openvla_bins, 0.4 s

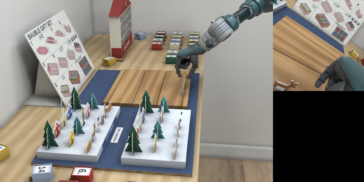R 188 -63 1607, -9 91 41, -94 -21 26, 9, tips 15 30 124, 15 64 125, 6 44 74, -10 40 66, -22 39 59. Base. Camera 654, -2 -92 -39

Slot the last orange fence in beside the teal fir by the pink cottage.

129 127 137 128 128 128 23 128 128 128 128 128 128 128 128 128 128 128 128 128 128 128 128 128 128
